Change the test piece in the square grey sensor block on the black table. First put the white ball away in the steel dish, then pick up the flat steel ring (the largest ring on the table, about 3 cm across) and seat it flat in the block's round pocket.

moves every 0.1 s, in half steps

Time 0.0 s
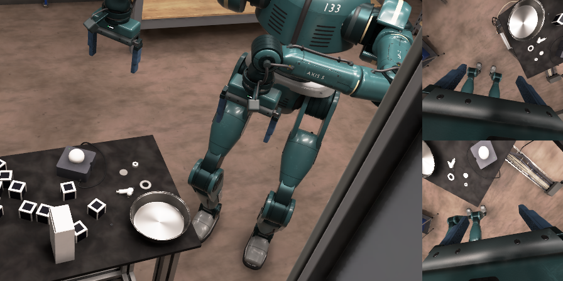C543 R477703528500600499408500539110e482630601 L559701478499600499408500539110e634658481

hold
R498500501
R492500510500502500500
R478500522499504503500
R467500534499506503500
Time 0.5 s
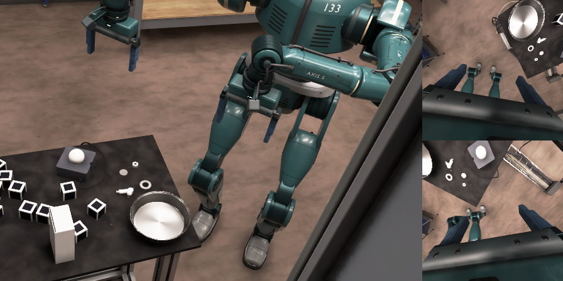C543 R475703530499600499409500541110e482631604 L559701478499600499408500539110e634658481

R461502547499510503500
R457508556502510503500
R461518559501510502500e491550555
R467528557501510502500e490566557
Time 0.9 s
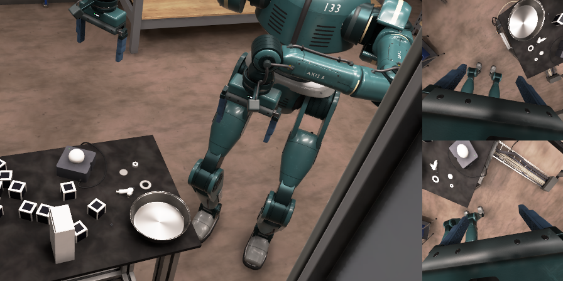C543 R466705542498600499412498547110e480640616 L559701478499600499408499539110e634658481

R475536552502506499500e491576552
R487544540502504496500e492580537
R498548524502500496500e493584523
R508550509502496499500e495586510 Le502500499
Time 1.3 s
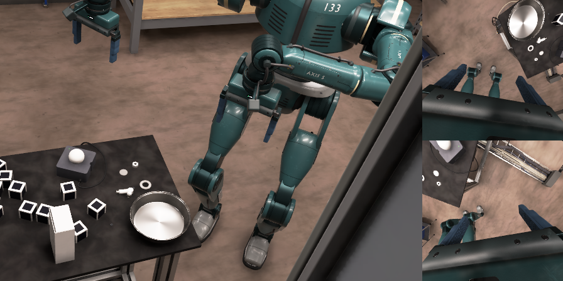C543 R463714551500600500413500550110e478658624 L559701478499600499408500539110e634657481

R516546495502494499500e493584497
R523540484501492497500e496576486
R525532476500490500500e497566476
R523526472500488500500e498556473
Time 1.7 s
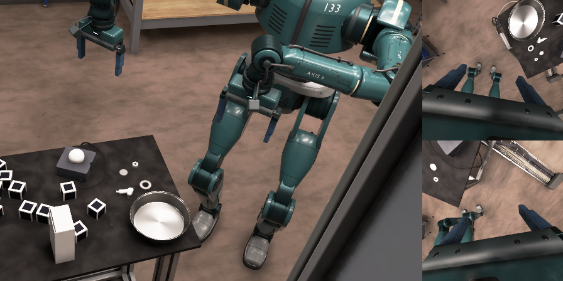C543 R467723548501600500410501545110e477675622 L559701478499600499408500539110e634658481

R520516474500490500500e499542475
R515510479501494502500e499530479
R511506487499496503500
hold
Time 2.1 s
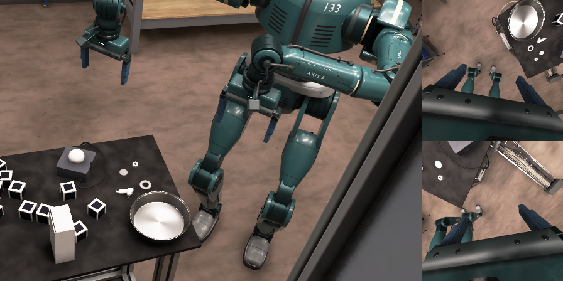C543 R471726543500600500408500539110e477681617 L559701478499600499408500539110e634658481

R500500500
hold
hold
R496504477499504498460
R492508451499508498460e499546444
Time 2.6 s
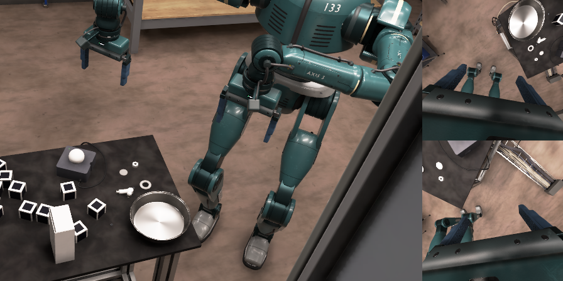C543 R470726541500600500408500540107e477684615 L559701479499600499408500539110e634658481

R489510427500510500460e498540419
R486512410501512502462e497520406
R483512403501512502500e500504402
R481514399500514500500e506502398
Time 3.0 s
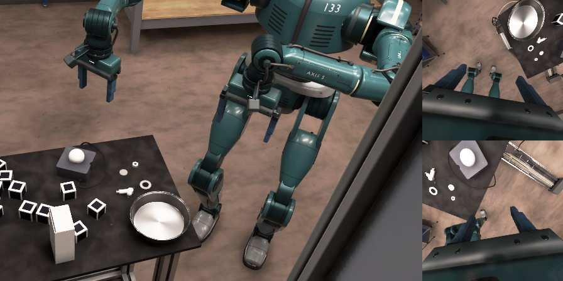C543 R467729523500600501412500548071e477689595 L559701478499600499408500539110e634658481

R480516397498514501500
R480520397498514501500
R483528405498514501500
R486540418498512501500
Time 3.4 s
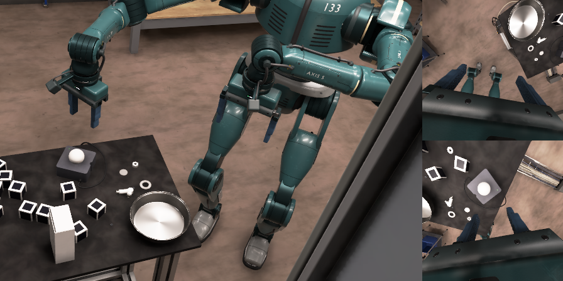C543 R464732503501600501417500556060e482690572 L559701478499600499408500539110e634658481

R491548442498508501500
R494548466499506503500
R496538486
R497524495
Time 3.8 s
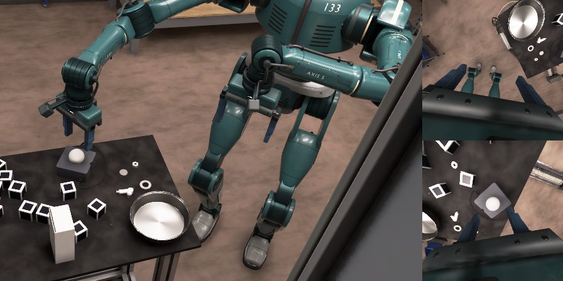C543 R462742492500600501421500561060e487691562 L559701478499600499408500539110e634658481

R499514498
R500506500
hold
hold
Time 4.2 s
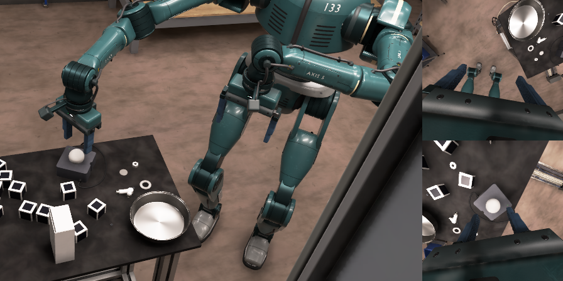C543 R462744492500600501421499561060e488692562 L559701478499600499408500539110e634658481

hold
R498516501500500500492
R498532501
R498540501
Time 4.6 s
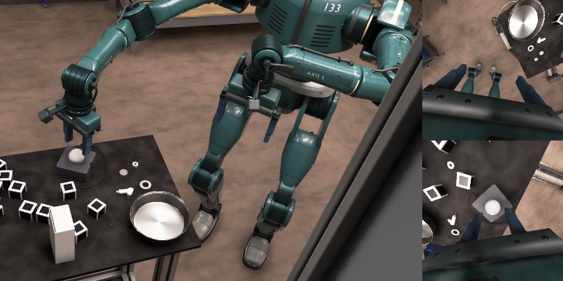C543 R462748492500600501421500561052e488693562 L559701478499600499408500539110e634658481

R497540499
R498534501
R500524500
R500516500
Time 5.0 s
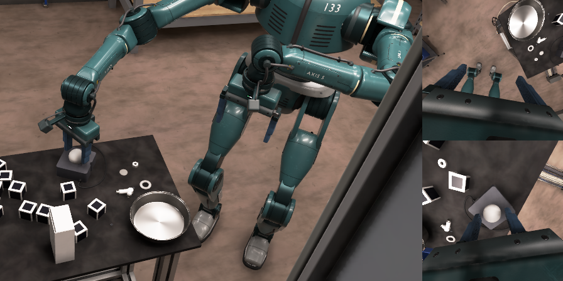C543 R461755492500600501421500561052e490695561 L559701478499600499408500539110e634658481

R500510500
R500506500
hold
hold
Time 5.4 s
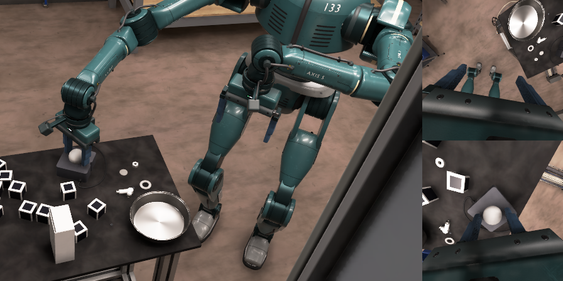C543 R461757492500600500421500561052e490696561 L559701478499600499408500539110e634658481

R500500500499500498484
hold
R500500500500500500500
hold
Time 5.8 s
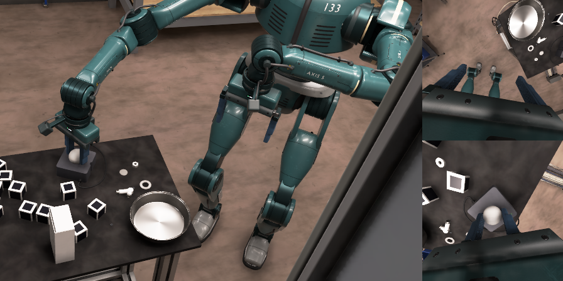C543 R461757492500600500421500561038e490696561 L559701478499600499408500539110e634658481

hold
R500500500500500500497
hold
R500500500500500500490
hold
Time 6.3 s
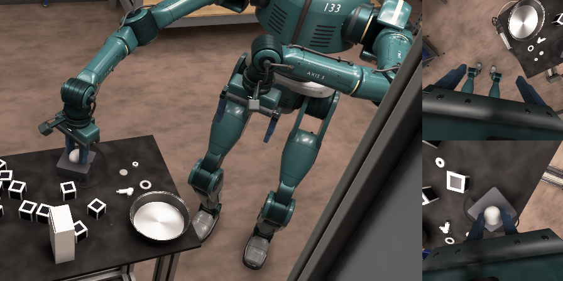C543 R461757492500600500421500561035e490696561 L559701478499600499408500539110e634658481

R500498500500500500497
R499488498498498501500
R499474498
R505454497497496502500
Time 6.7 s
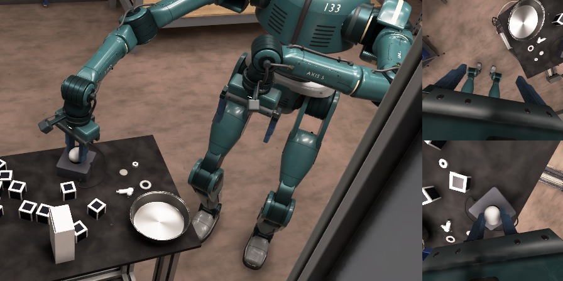C543 R461754492500600499420500560033e489695562 L559701478499600499408500539110e634658481

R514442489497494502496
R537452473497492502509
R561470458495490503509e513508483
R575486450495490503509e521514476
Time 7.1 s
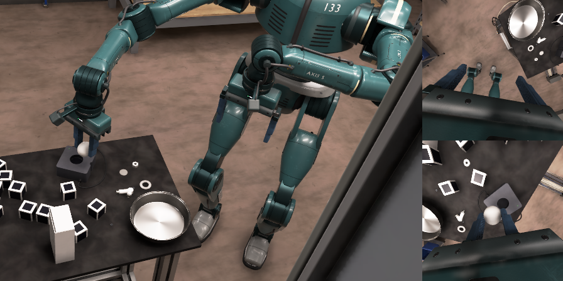C543 R467744487498600496417500556035e489694561 L559701478499600499408500539110e634658481

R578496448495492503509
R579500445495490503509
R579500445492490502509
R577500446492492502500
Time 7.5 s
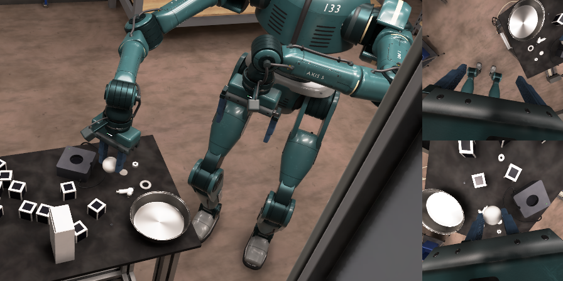C543 R487743474496600491413501549038e495695554 L559701478499600499408500539110e634658481

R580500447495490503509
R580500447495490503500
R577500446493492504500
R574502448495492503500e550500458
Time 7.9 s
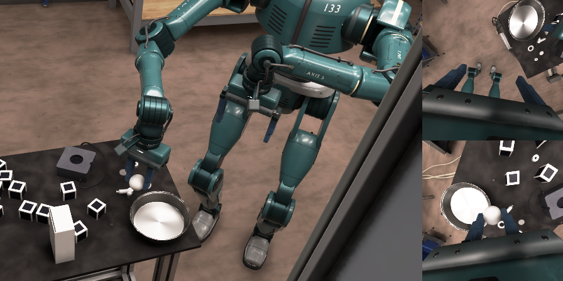C543 R504743463494599487410500543038e503695545 L559701478499600499408500539110e634658481

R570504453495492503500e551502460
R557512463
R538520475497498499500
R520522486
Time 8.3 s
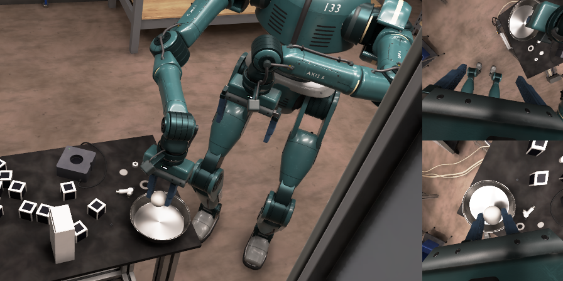C543 R517746454493598484408500539038e513695538 L559701478499600499408500539110e634658481

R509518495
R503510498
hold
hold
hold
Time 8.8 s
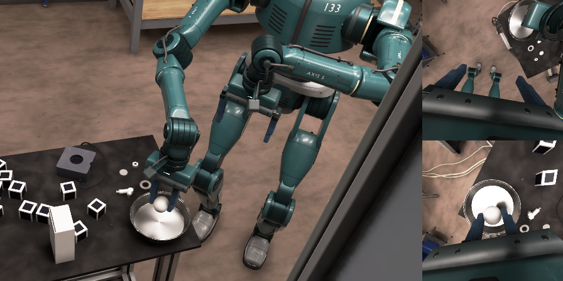C543 R518748453493598484408500539038e514696537 L559701478499600499408500539110e634658481

R498524501
R498546501
R500546500
R500534500
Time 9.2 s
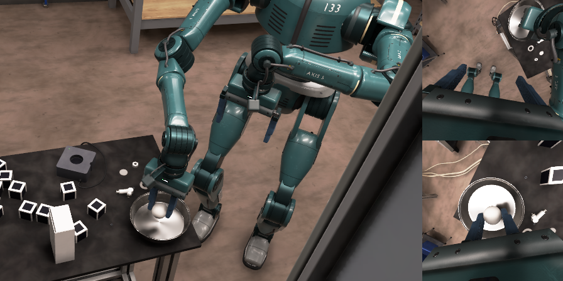C543 R518756454494598484408500539038e516698537 L559701478499600499408500539110e634658481

R501524502
R500516500
R500508500
R500504500
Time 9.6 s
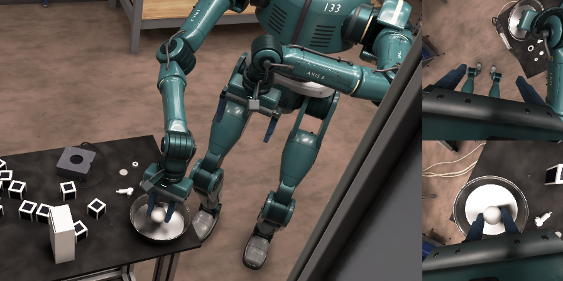C543 R518760454493598484408500539038e517699537 L559701478499600499408500539110e634658481

hold
hold
hold
R500500500500500500511
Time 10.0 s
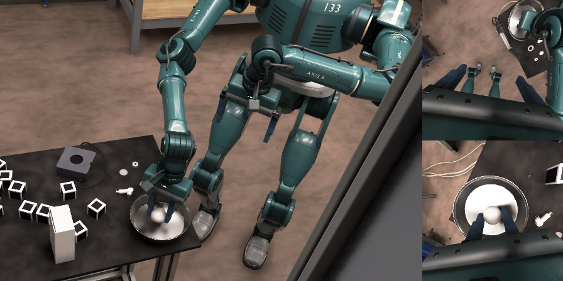C543 R518760454493598484408500539038e517699537 L559701478499600499408500539110e634658481

hold
hold
hold
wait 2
R501476502503500501500
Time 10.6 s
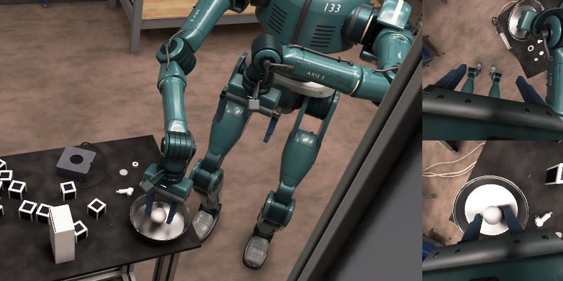C543 R518760454493598484408500539049e517699537 L559701478499600499408500539110e634658481

R500452504506500499500
R494436517508500498500
R486432539510500497500
R474456569510500494500e444510543
